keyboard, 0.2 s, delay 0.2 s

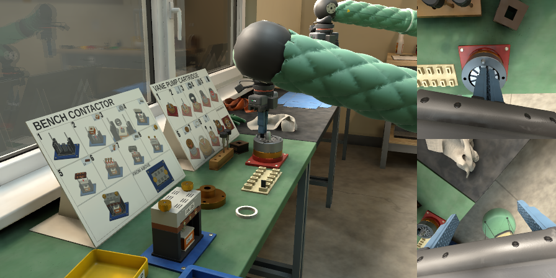R 438 194 1559, 0 100 -1, 87 0 49, 110. L 175 368 1266, 0 100 0, 62 0 78, 3. Camera 474, 0 30 95, 100 1 0

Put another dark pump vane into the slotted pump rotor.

L> f4 x3
